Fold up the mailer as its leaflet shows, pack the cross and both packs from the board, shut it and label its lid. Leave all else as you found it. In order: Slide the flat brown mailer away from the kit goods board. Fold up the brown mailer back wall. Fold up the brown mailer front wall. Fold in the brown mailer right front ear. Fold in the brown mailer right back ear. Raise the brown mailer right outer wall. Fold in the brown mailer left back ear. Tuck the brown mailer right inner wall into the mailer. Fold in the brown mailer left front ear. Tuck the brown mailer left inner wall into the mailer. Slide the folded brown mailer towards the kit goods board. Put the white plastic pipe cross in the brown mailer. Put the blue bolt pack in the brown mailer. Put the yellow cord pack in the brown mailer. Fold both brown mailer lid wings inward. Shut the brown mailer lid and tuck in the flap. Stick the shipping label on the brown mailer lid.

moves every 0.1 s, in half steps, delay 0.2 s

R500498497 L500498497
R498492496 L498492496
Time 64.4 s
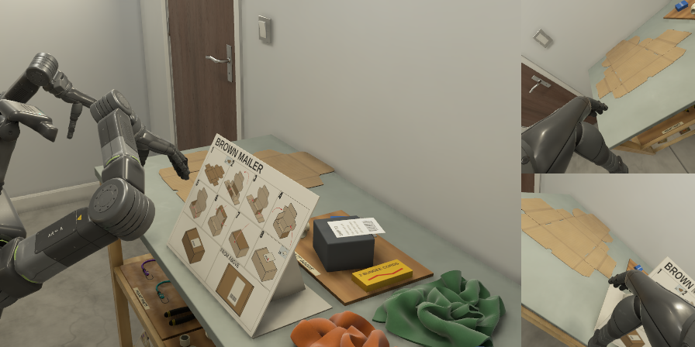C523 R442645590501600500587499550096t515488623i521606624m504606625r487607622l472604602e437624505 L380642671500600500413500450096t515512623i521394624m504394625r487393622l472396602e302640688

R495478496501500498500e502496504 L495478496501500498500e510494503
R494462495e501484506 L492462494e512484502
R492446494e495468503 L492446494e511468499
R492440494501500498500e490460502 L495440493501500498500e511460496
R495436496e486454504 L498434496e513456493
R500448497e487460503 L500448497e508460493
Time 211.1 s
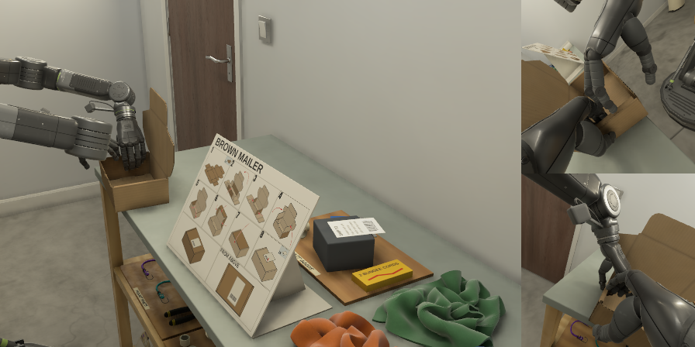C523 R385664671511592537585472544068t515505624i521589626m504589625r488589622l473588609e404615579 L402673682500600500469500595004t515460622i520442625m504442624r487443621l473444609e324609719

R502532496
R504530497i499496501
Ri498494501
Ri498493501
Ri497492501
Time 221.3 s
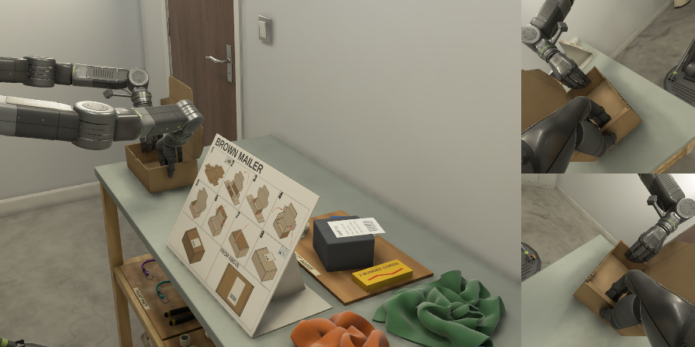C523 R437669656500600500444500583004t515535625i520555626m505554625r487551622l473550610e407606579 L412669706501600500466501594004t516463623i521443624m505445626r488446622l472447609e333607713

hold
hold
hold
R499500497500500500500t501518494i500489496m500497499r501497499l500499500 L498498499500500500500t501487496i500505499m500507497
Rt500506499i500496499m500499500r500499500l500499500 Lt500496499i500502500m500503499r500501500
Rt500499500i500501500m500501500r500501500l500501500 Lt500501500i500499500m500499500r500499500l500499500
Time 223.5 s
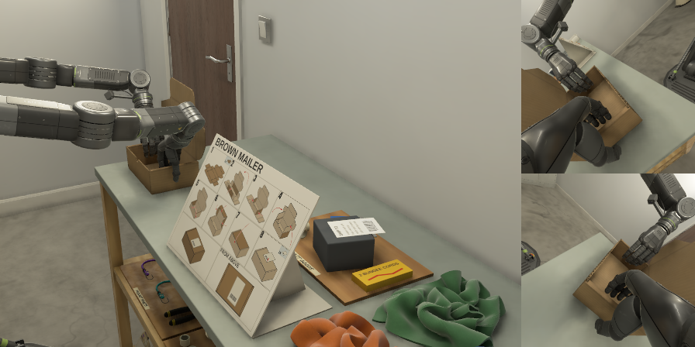C523 R438671657500600500444500583050t515514624i521579625m504579626r487580622l473582609e406607581 L412670707500600500465500594050t515486624i521421625m504421625r487420621l472418609e335607711

R478404477496522498500 L452398511500476500500
R462416465495530497500e526446405 L425406515500470500500
R450436452492536498500e519446397 L403424518498466499500
R444442447492540498500e513440401 L396432518498464499500
R447450441491542500500 L391442520498466499500
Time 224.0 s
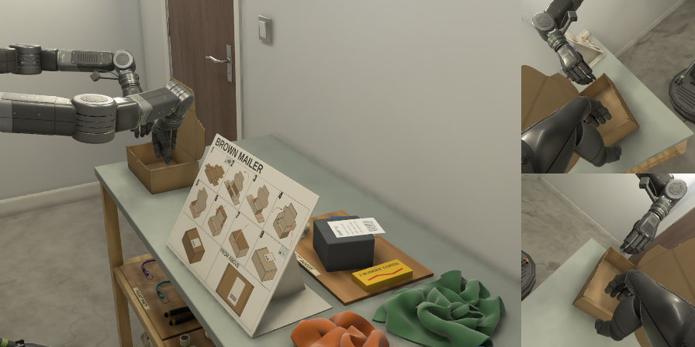C523 R435656654501600498455503589050t515514624i521579625m504579626r487580622l473582609e411599567 L405655709500600501453500588050t515486624i521421625m504421625r487420621l472418609e320599724

R456454437494542499500 L388448521499468502500
R468458432497544501500 L384452524499470502500
R475462426500544500500 L383458523499472502500
R484466422500544500500 L380462524500474500500
R488468418501542498500 L380462524500476500500
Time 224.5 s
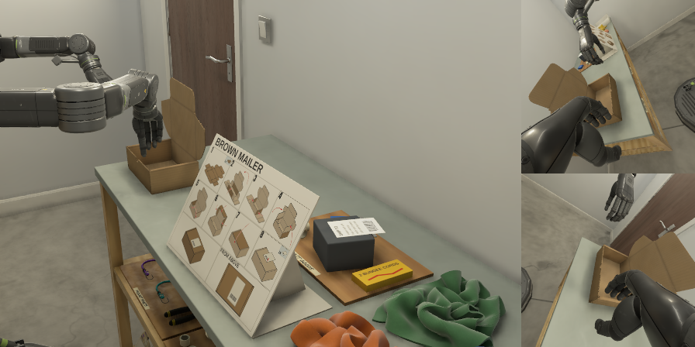C523 R424644640502600492487508599050t515514624i521579625m504579626r487580622l473582609e413585545 L379641714501600500430500572050t515486624i521421625m504421625r487420621l472418609e287592735

R494470416503542499500 L380464524499476502500
R497470413504544500500e464484407 L379466525499476502500
R502470413504544500500e458486411 L379466525499476502500
R500470412504544500500e455492416 L385468522499476502500
R500474412504542500500e452502419 L423480514499484502500
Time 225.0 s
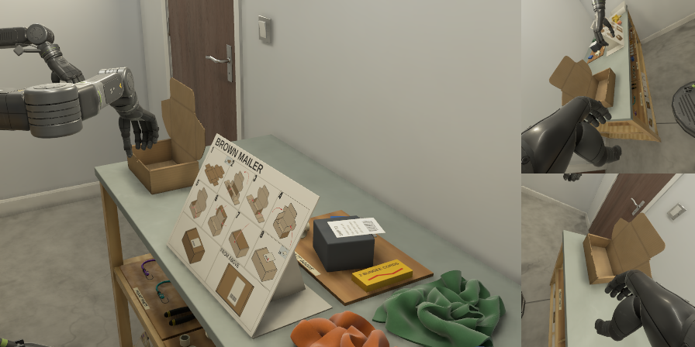C523 R422637621500600494523506597050t515514624i521579625m504579626r487580622l473582609e406580523 L351633720501600500417500556050t515486624i521421625m504421625r487420621l472418609e255588732

R499472414504542500500e448504422 L468488506
R504474414504542500500e445506427
R504476421504540500500e445504436
R502484447503528499500e464502461
Re486506484
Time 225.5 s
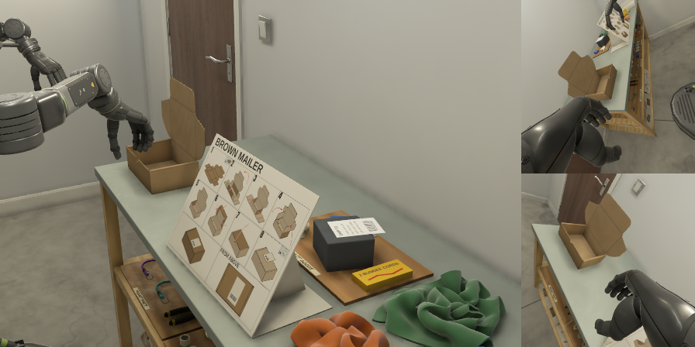C523 R422630599500600500559500581050t515514624i521579625m504579626r487580622l473582609e395580503 L335628723501600500411501546050t515486624i521421625m504421625r487420621l472418609e239585725

hold
R502500501
hold
hold
hold
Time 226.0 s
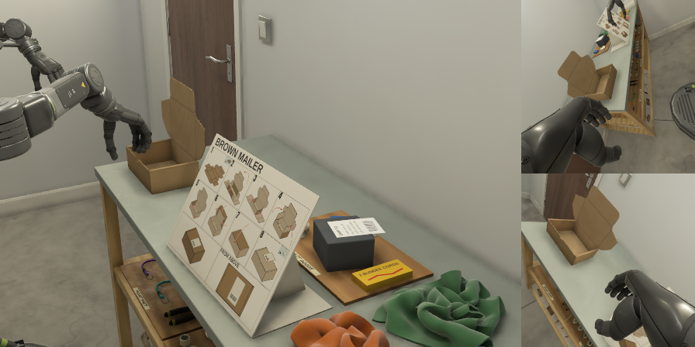C523 R422628594500600500566500576050t515514624i521579625m504579626r487580622l473582609e390581498 L335628723500600500411500546050t515486624i521421625m504421625r487420621l472418609e239585725

R505500498 L503498499
hold
hold
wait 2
B501498498
B504492494
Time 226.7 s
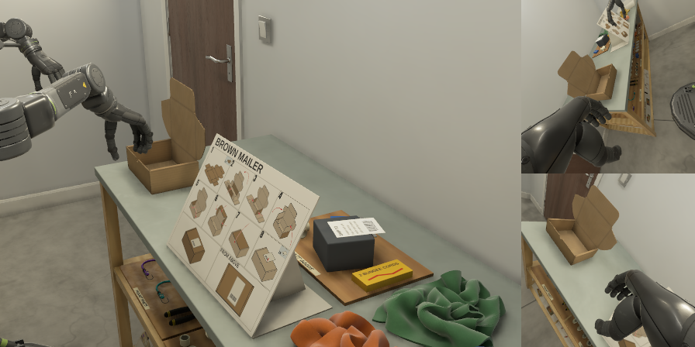C523 R422628594500600500565500576050t515514624i521579625m504579626r487580622l473582609e390581498 L335628723500600500411500546050t515486624i521421625m504421625r487420621l472418609e239585725

B509484488
B515475481
B520466474
B523458468
B527451463
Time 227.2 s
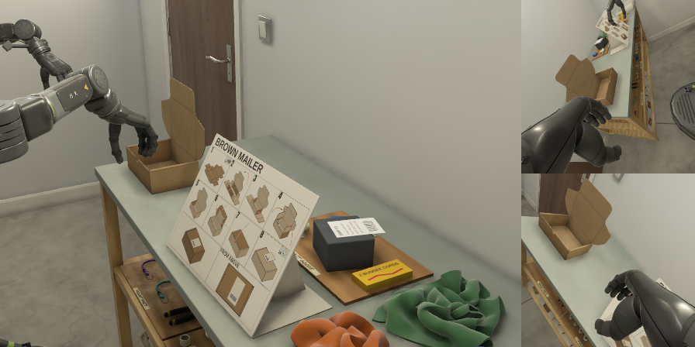C523 R426628587501600500568499574050t515514624i521579625m504579626r487580622l473582609e392581492 L343628719501600500413501549050t515486624i521421625m504421625r487420621l472418609e249585724

B530445458
B532441455
B533438453
B534436451
B534435450
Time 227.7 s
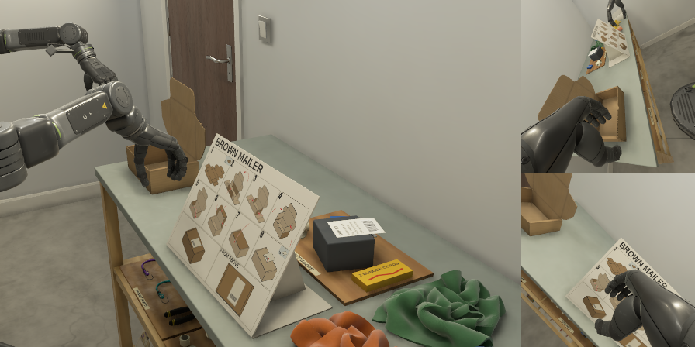C523 R447628553500600500577500564050t515514624i521579625m504579626r487580622l473582609e400581464 L383628695500600500420500560050t515486624i521421625m504421625r487420621l472418609e289585713

B534435451
B533438453
B532441455
B530446458
B527451463
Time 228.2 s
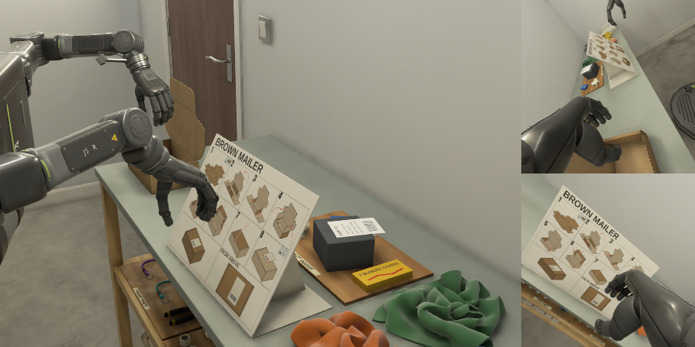C523 R467628507500600500587500550050t515514624i521579625m504579626r487580622l473582609e404581427 L427628658500600500432500573050t515486624i521421625m504421625r487420621l472418609e337585692

B523458468
B518467475
B514475481
B510484487
B505492494
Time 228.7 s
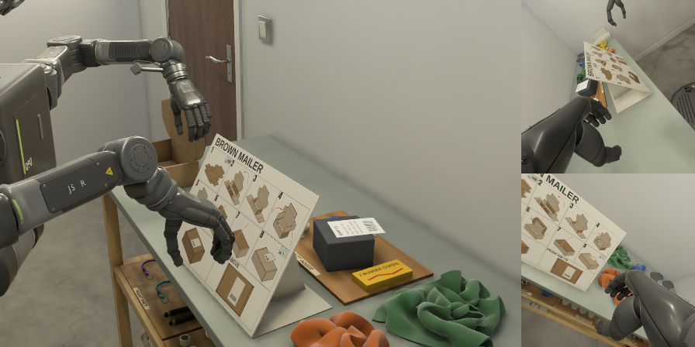C523 R476629470500600501592500538050t515514624i521579625m504579626r487580622l473582609e403581400 L456628625500600500441500581050t515486624i521421625m504421625r487420621l472418609e370585671

hold
hold
hold
hold
hold
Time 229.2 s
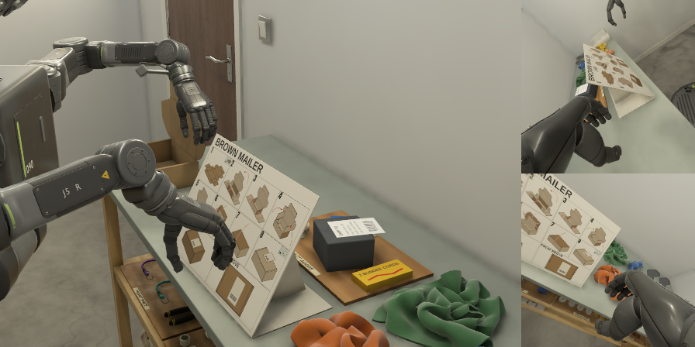C523 R476628465500600500593500536050t515514624i521579625m504579626r487580622l473582609e403581395 L460628620500600500443500582050t515486624i521421625m504421625r487420621l472418609e376585667

hold
R502508500e502522500 L502508500e500504500
R500524500e504550498 L500524500e500514500
R500544500e506574498 L500542500e500522500
R500552498e504576498 L502550498e500526500
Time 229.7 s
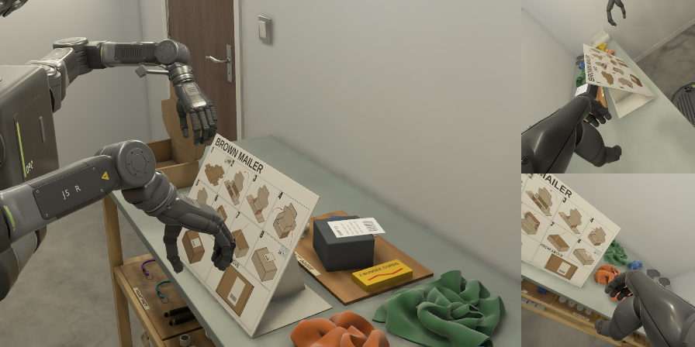C523 R476628465501600500593499536050t515514624i521579625m504579626r487580622l473582609e403582395 L460629620500600500443500582050t515486624i521421625m504421625r487420621l472418609e376586667

R502548500e506570500 L502546498e502528500
R502540500500500502500e506560500 L502540498500500502500e502528498
R502534500e506554500 L500534500e500526498
R500536500e504552498 L500536500e500526498
R500540500e504560498 L500538500e498528498
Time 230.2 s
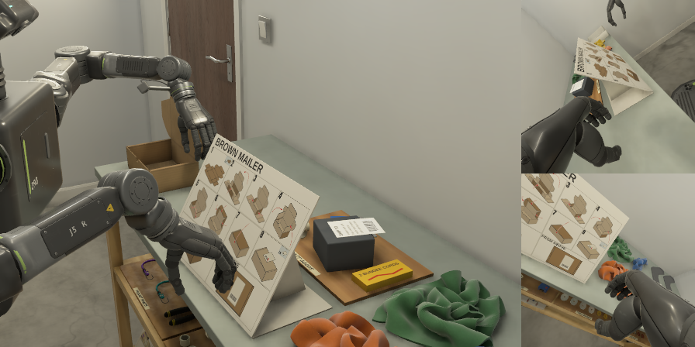C523 R476640465500600500593500536050t515514624i521579625m504579626r487580622l473582609e404598395 L460640620500600500443500582050t515486624i521421625m504421625r487420621l472418609e376592666

R500542500e504566498 L500540498e498528498
R500536498e504566500 L500536500500500498500e496524496
R500522500500500498500e506560500 L500522500e496518496
Re504540500 Le496508496
R500498500
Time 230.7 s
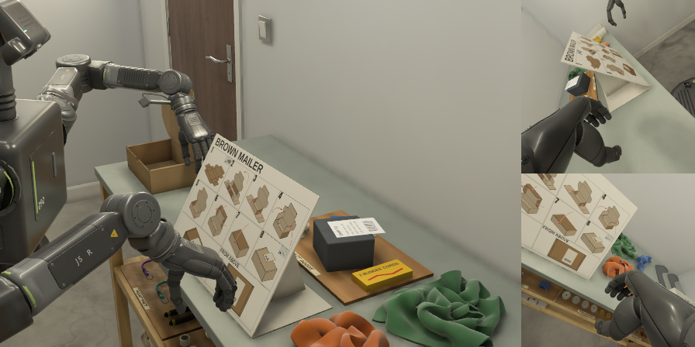C523 R476649465500600500593500536050t515514624i521579625m504579626r487580622l473582609e405612395 L460649620500600500443500582050t515486624i521421625m504421625r487420621l472418609e376598666

hold
hold
hold
E502499
E518496
E547491
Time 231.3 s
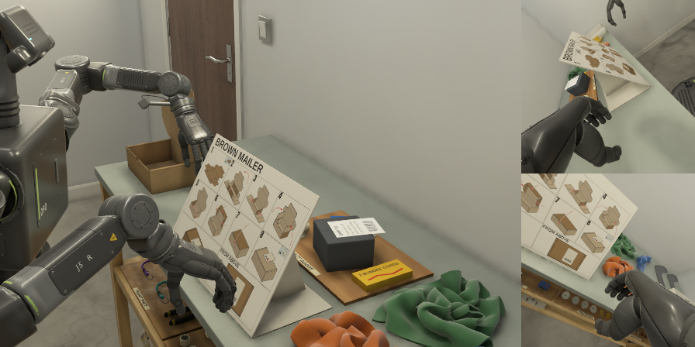C523 R476649465501600500593500536050t515514624i521579625m504579626r487580622l473582609e406617395 L460650620500600500443500582050t515486624i521421625m504421625r487420621l472418609e375599666

E583484
E611479
E623476
E616477
L501498498 E591482
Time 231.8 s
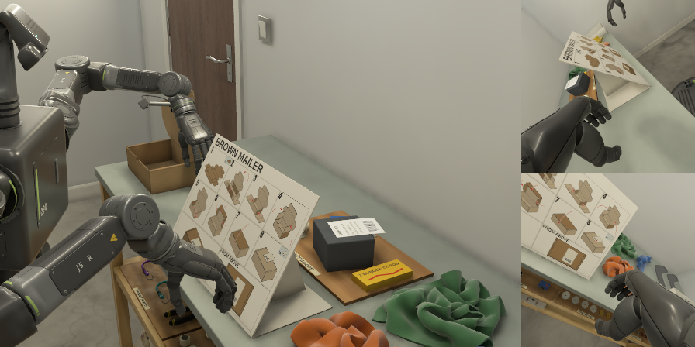C523 R476649465500600500593500536050t515514624i521579625m504579626r487580622l473582609e406617395 L460650620500600500443500582050t515486624i521421625m504421625r487420621l472418609e375599666

E556489
hold
hold
hold
hold
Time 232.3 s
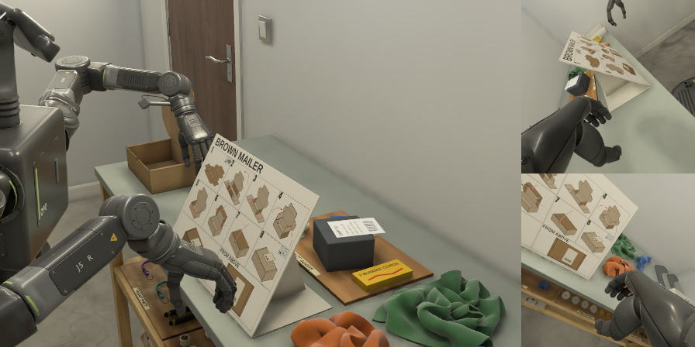C523 R476649465500600500593500536050t515514624i521579625m504579626r487580622l473582609e406617395 L460650620500600500443500582050t515486624i521421625m504421625r487420621l472418609e375599666

hold
hold
L542504497500504500500t500504500i500496500m500496500r500496500l500497500
L583510492500510500500t500509500i500491500m500491500r500490500l501494500
L615516488500514500500t500515500i500486500m500486500r500485500l501490499
L618516488500514500500t500513500i500488500m500488500r500487500l500491498
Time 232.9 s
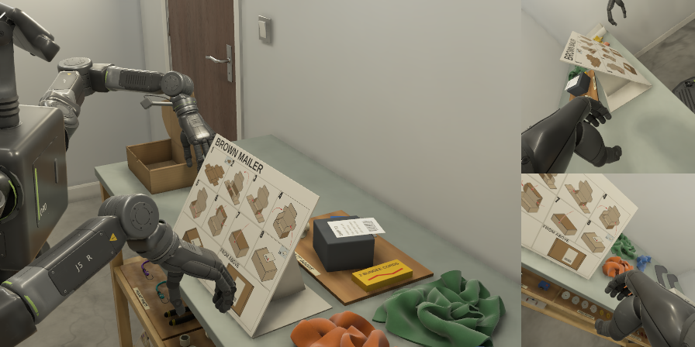C523 R476649465501600500593500536050t515514624i521579625m504579626r487580622l473582609e406617395 L461650620500600500444500583051t515486624i521420625m504420625r487420621l472417609e377600666

L615514488500514500500m500492500r500493500
L612512486501514498500l499496498
L605512479501512498500l499495498
L596512471501508498500
L587514464503506500500
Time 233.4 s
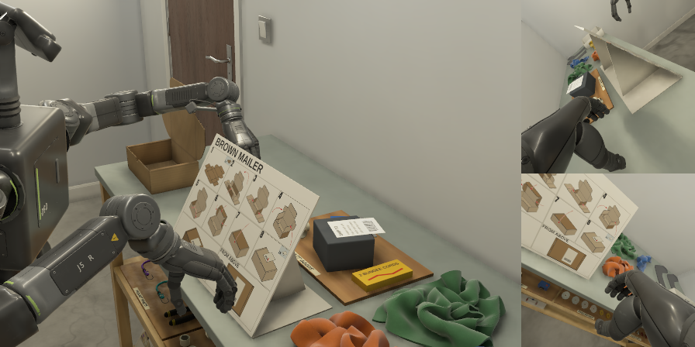C523 R476650465500600500593500536050t515514624i521579625m504579626r487580622l473582609e406617395 L488654618500600499454501589082t515502625i521405625m504405625r487405621l473409608e408621662

L579516457503504500500
L571516448
L564516441
L554514431e552504455
L547516424500498497500
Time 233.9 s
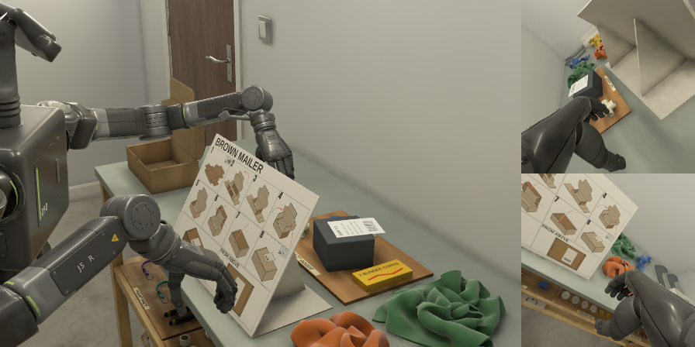C523 R477650465500600500593500536050t515514624i521579625m504579626r487580622l473582609e406617395 L511658607499600500458500591082t515502625i521405625m504405625r487405621l473405607e430628649

L542516420500496497500
L539518420500494497500
L536524428
L527528444500496500500
L517520467
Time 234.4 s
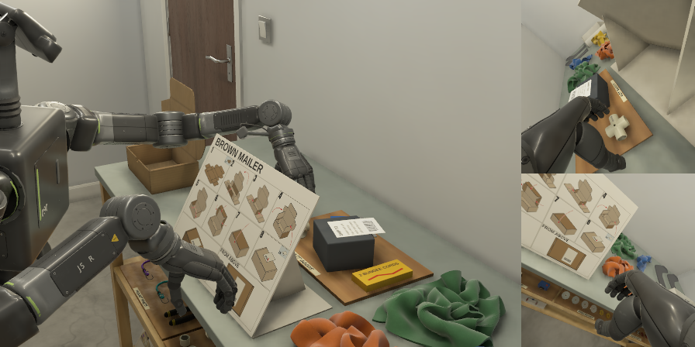C523 R477650465500600500593500536050t515514624i521579625m504579626r487580622l473582609e406617395 L521662591500600500456500590082t515502625i521405625m504405625r487405621l473405607e442630637

hold
L500500500
hold
hold
hold
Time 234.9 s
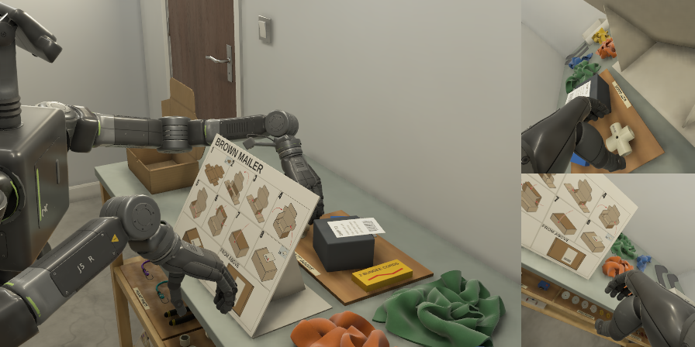C523 R476650465500600500593500536050t515514624i521579625m504579626r487580622l473582609e406617395 L525666583499600500455500589082t515502625i521405625m504405625r487405621l473405607e446631632

L497498500
L495498503
hold
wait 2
L497520503
L498542506500500497500
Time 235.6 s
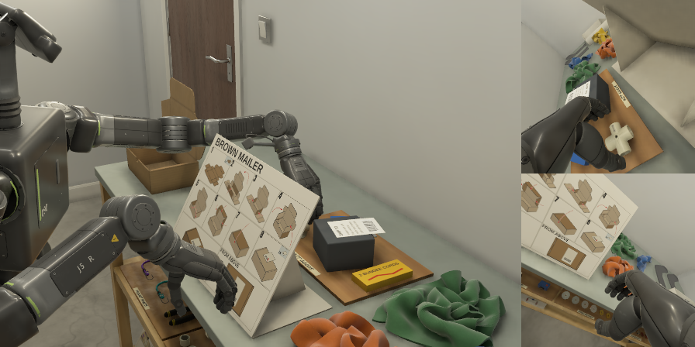C523 R476650465500600500593500536050t515514624i521579625m504579626r487580622l473582609e406617395 L525666584500600500455500589082t515502625i521405625m504405625r487405621l473405607e446632632

L496558507
L499550504
L499532502
L497512500500500500500
L497500500
